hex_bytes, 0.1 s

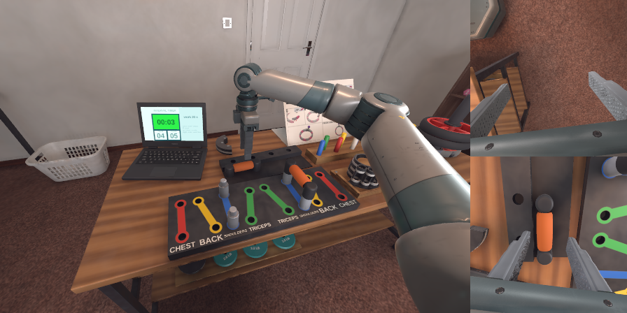R 40 385 560, 0 100 -1, 18 -1 -98, 60. L -641 277 95, 0 100 0, -96 0 -27, 128. Base. Head -15 36. Camera 500, 0 59 81, 100 0 0

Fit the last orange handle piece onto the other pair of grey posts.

7F47F28287FB7F77B988D800800800800800800000800800800800800
